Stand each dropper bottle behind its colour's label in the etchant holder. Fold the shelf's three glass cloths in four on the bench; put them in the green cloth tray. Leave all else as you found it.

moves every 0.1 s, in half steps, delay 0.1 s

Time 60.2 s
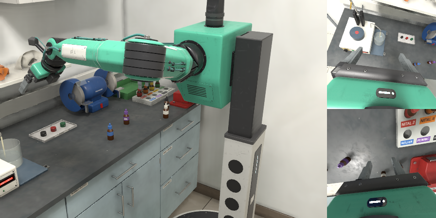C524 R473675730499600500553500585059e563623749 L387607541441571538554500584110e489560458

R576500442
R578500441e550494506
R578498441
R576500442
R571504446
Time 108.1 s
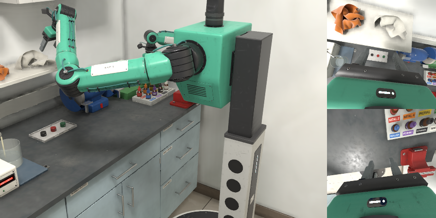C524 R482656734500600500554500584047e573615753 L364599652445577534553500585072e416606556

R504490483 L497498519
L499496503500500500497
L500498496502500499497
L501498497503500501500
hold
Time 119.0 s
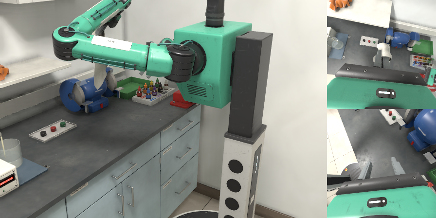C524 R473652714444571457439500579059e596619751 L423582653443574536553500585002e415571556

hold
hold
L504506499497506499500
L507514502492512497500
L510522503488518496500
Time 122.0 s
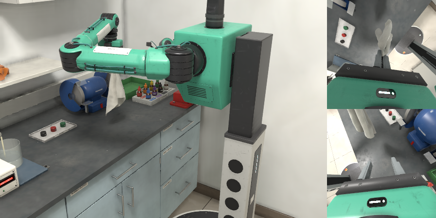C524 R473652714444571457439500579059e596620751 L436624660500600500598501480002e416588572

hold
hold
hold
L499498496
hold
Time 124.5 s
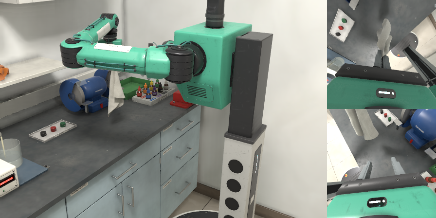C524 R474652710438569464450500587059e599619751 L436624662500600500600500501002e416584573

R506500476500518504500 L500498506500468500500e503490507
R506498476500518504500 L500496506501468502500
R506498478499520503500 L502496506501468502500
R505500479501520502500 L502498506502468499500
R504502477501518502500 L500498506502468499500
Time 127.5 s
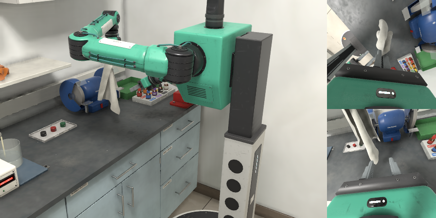C524 R461657673427553543551500586046e556670711 L435623677500600500473500596002e421581587

R501498497 L502498499500498500500
hold
L501498497
hold
hold
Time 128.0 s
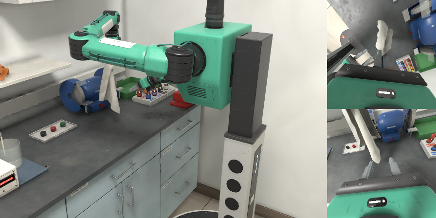C524 R461657673428553545553500585046e554670710 L435623678500600500470500595002e421580587

hold
hold
hold
hold
hold
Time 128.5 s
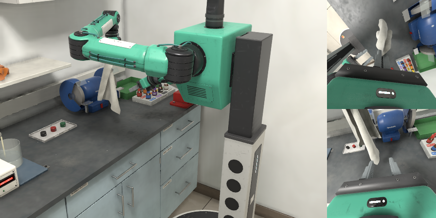C524 R461657673428553545553500585046e554670710 L435623678500600500470500595002e421580587

hold
hold
hold
hold
R501498497
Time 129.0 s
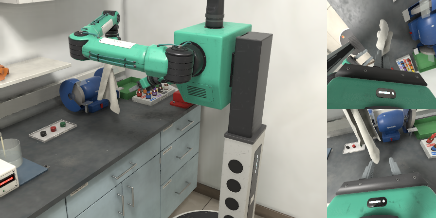C524 R461657673428553545553500585046e554670710 L435623678500600500470500595002e421580587

R501490497e497492499 L501490497e501488502
R501474497e500476500 L501474497e501472502
R502458499e500462500 L504458499e501462504
R502450499e496456500 L504448499e501458504
R501450497e494458500 L502448499e501456504
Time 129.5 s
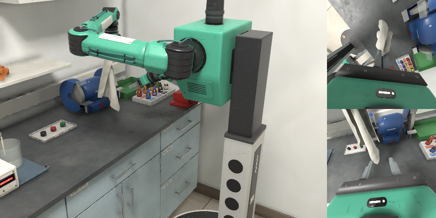C524 R461651673428553545553500585046e554665710 L435618678500600500470500595002e421575587

R501454497e496458500 L501454497e501460504
R502458499e500458500 L501460497e501462502
R502466499e505460502 L501468497e501466502
Re507472502 L501482497e501480502
R501496497
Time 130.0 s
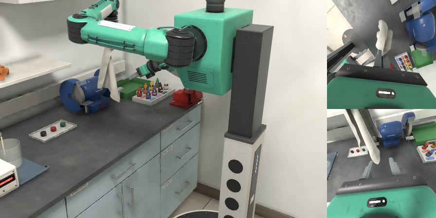C524 R461640673428553545553500585046e554653710 L435606678500600500470500595002e421563587

hold
L502498499
hold
hold
R498496505501494502500
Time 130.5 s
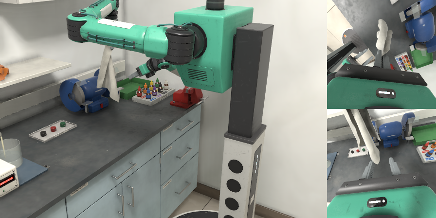C524 R460639673428553545553500585046e554652710 L435606678500600500470500595002e421562587

R490492513501486502497
R482490520501480504500
R477488524501476504497
R478486526501474504500
R477486524501472504500
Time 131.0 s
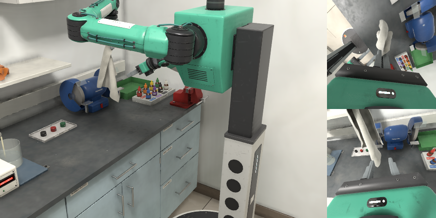C524 R456638677422551535540500591042e559648718 L435605678500600500470500595002e421562587

R477488524501472504500e530456555
R477488524500472504497e527452552
R479488523500472504500
R479486523501474504500
R485490517501480502500
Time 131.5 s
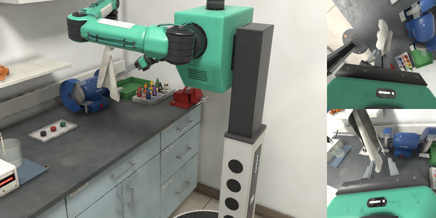C524 R450635684413548513515500599039e567637732 L435605678500600500470500595002e421562587

R489492511501486502500
R495494504501492502500
hold
hold
R494502500
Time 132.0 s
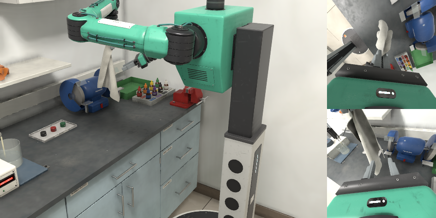C524 R447633688412547503504500600039e569631737 L435605678500600500470500595002e421562587

R482506503
R472510505
R468514506
R467514504
R469514504
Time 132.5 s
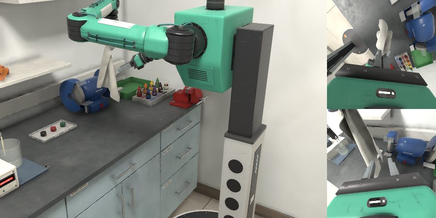C524 R441636689412547503504500600039e566632735 L435605678500600500470500595002e421562587

R470512501
R474512500
R480510499
R486506497
hold
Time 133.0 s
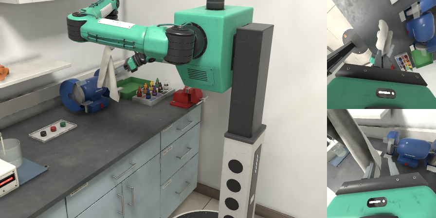C524 R433640690412547503504500600039e561634733 L435605678500600500470500595002e421562587

R499498498
hold
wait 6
R501498497500500500461
hold
hold
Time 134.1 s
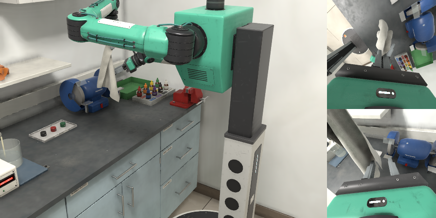C524 R432640690412547503504500600037e560634733 L435605678500600500470500595002e421562587

hold
hold
hold
hold
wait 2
R504498499501496497500 L500500494500506500500
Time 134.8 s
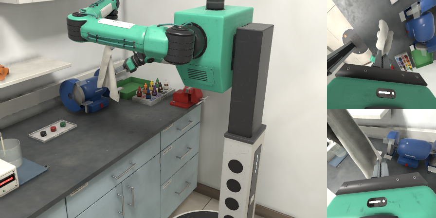C524 R432640690412547503504500600002e560634733 L435605678500600500470500595002e421562587

R506496498502494495500 L498502490501514502500
R506496500505490491500 L495506487501524502500
R508496499507488491500e493464524 L494508485501530502500
R508494499504488490500 L494508485501530502500
R508494499504488490500 L494508485501530504500
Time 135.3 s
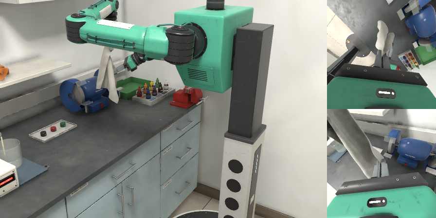C524 R433640691414552499497497600002e560629737 L434607676499600500486499599002e420563585

R508494499506486489500 L494510485501532504500
R508494499506486489500 L496510484501532502500
R509494501504486490500 L493508483501532502500
R509496501504486490500 L493508483501532504500
R509494501506488489500 L496508484501530504500e496500484
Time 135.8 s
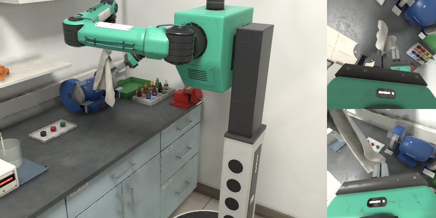C524 R435639691421560492484493598002e559620742 L432610672496600502517498599002e418566580

R509494501506488489500e490472513 L496510484501530502500
R509494501506486489500e491470510 L494508485501532502500
R509494501506486489500e493472509 L494508485501532502500
R510498498504488490500e490476508 L494510485501532502500
R508494499505488491500 L494510485501532504500
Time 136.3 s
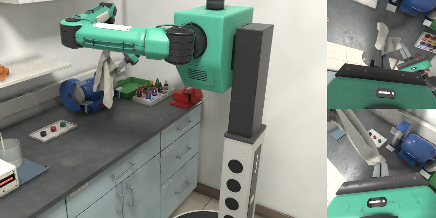C524 R437638692429569486471490595002e557612745 L430613669495600504546498589002e417566575

R509494501506486489500 L495510487501530504500
R511494500506486489500 L497510486501530504500
R509494501504488490500 L497510486501532502500
R509494501504488490500 L496510489501532502500
R509494501506488489500 L496510491501530502500
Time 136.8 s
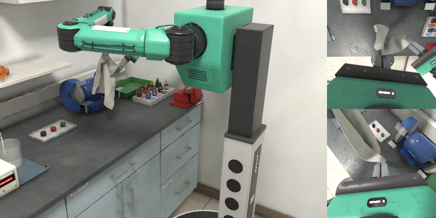C524 R440637693438576482459488590002e555606747 L428616665494600507570499571002e416568571

R512494502506488489500 L498510490501530502500
R511494500506486489500 L498510490503532501500
R511494500506486489500 L499508492504532500500
R509494501504488490500 L500508494504532500500
R510494503505488491500 L499510492503530501500
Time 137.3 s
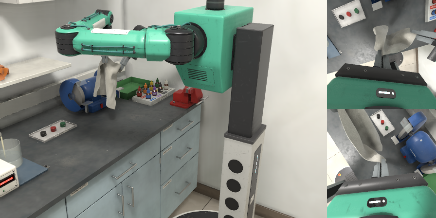C524 R442636694449583479447488584002e552602748 L427619663495599511588499547002e415571566

R512494502507486491500 L500510494503530501500
R512494502506486489500 L502510495504532499500
R510494503504488490500 L502510493504532499500e499504492
R510494503504488490500 L499510492503532501500e499502492
R510492503506486489500 L500508494503530501500
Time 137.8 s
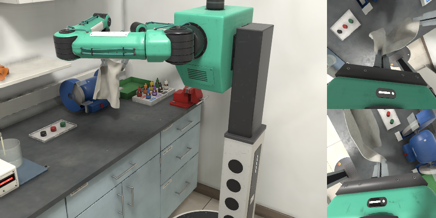C524 R444634695460589478436490576002e549598748 L427623662499599514598498518002e415574563

R510492503506486489500 L502510495504530500500
R510494503504488490500 L500510496504532500500
R512494502504488490500 L500510496503532501500
R512494502507488491500 L502510493502530499500
R510494503507488491500 L502510493502530499500
